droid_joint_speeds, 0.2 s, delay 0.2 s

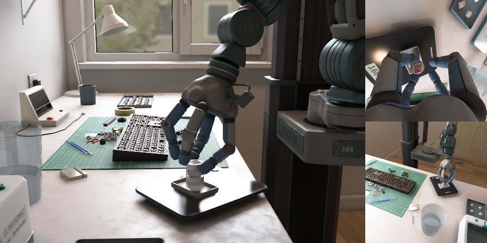R joints 13 67 3 136 -7 16 33, 328 -393 85, 19 -38 -90, -35 -89 30, 39, tips 0 -35 158, 23 0 154, 0 23 153, -38 0 158. Torso joints 493. Camera 1030 -427 312, -98 3 -22, 3 100 0

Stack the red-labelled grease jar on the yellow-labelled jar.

[0.00, 0.00, 0.00, 0.00, 0.00, 0.00, 0.00, 0.57, 0.000, 0.010, 0.001, 0.005, 0.000, 0.004, 0.000, 0.012, 0.006, 0.021, 0.000, 0.005, 0.000]
